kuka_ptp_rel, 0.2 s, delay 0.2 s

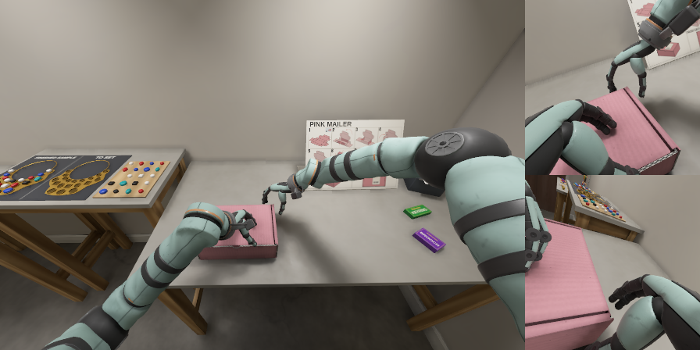R joints 111 37 -130 74 0 26 122, 591 -48 67, -22 22 -95, 70 71 0, 60, tips 12 3 105, 18 76 106, 3 76 106. L joints 41 21 -30 122 64 -114 109, 464 18 98, -7 -50 -86, -99 -7 12, 57, tips 13 -5 105, 18 -74 106, 4 -75 105. Torso joints 211. Base. Camera 173 -2 544, 78 -2 -62, -2 -100 0

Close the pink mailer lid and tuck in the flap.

R: PTP_REL {A1 3.18, A2 2.16, A3 -1.27, A4 1.31, A5 -0.74, A6 2.58, A7 0.25}
R: GRIP(60.1)
L: PTP_REL {A1 1.43, A2 -0.01, A3 0.62, A4 0.62, A5 2.41, A6 -2.62, A7 2.02}
L: GRIP(61.1)
L: SET_middle({middle_x -0.3, middle_y -1.2, middle_z -0.2})
